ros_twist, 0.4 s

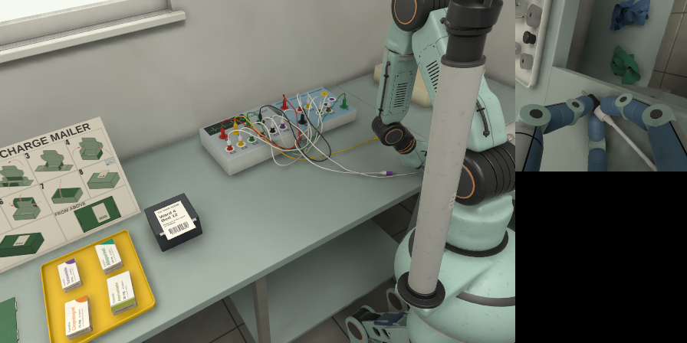R 196 -215 12, -27 -66 -71, 26 66 -71, 11, tips 0 -17 147, 11 1 144, -11 1 145. Base. Camera -297 667 785, 67 -35 -65, -51 -86 -6

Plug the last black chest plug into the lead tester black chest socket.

twist: {linear: {x: 0.002, y: 0.002, z: 0.028}, angular: {x: 0.00, y: 0.00, z: 0.00}}
gripper: {position: 0.000}
thumb: {thumb_x: 0.000, thumb_y: 0.000, thumb_z: 0.000}
index: {index_x: 0.000, index_y: 0.000, index_z: 0.000}
middle: {middle_x: 0.000, middle_y: 0.000, middle_z: 0.000}
cmd_vel: {linear: {x: 0.000, y: 0.000}, angular: {z: 0.000}}
